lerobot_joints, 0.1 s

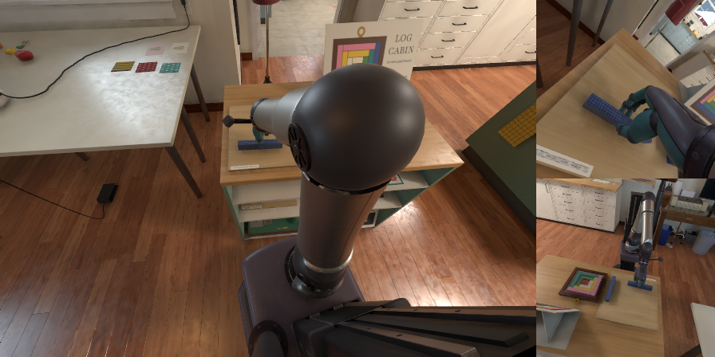R joints -35 10 -32 117 -11 20 25, 511 22 40, 0 0 -100, 98 -20 0, 19, tips 15 30 124, 23 65 125, 6 64 125, -10 40 62, -21 39 56. Torso joints 406. Base. Camera 9 134 559, 53 -15 -83, -28 -96 0
{"j1.pos": -34.6, "j2.pos": 9.5, "j3.pos": -32.5, "j4.pos": 116.6, "j5.pos": -11.4, "j6.pos": 19.9, "j7.pos": 25.1, "grip.pos": 20, "thumb_x.pos": 15.3, "thumb_y.pos": 30.3, "thumb_z.pos": 124.1, "index_x.pos": 23.4, "index_y.pos": 64.6, "index_z.pos": 125.3, "middle_x.pos": 5.9, "middle_y.pos": 64.4, "middle_z.pos": 124.9, "ring_x.pos": -9.7, "ring_y.pos": 40.0, "ring_z.pos": 62.4, "little_x.pos": -20.9, "little_y.pos": 39.4, "little_z.pos": 56.2, "t1.pos": 405.6, "forward.pos": 0.0, "left.pos": 0.0, "turn_left.pos": 0.0}

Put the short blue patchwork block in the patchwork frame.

{"j1.pos": -34.7, "j2.pos": 9.0, "j3.pos": -32.5, "j4.pos": 116.2, "j5.pos": -11.6, "j6.pos": 20.8, "j7.pos": 25.0, "grip.pos": 4, "thumb_x.pos": 16.2, "thumb_y.pos": 41.0, "thumb_z.pos": 121.3, "index_x.pos": 22.5, "index_y.pos": 59.1, "index_z.pos": 124.0, "middle_x.pos": 6.0, "middle_y.pos": 58.1, "middle_z.pos": 122.9, "ring_x.pos": -9.7, "ring_y.pos": 39.9, "ring_z.pos": 60.2, "little_x.pos": -20.2, "little_y.pos": 39.8, "little_z.pos": 54.6, "t1.pos": 405.7, "forward.pos": 0.0, "left.pos": 0.0, "turn_left.pos": 0.0}
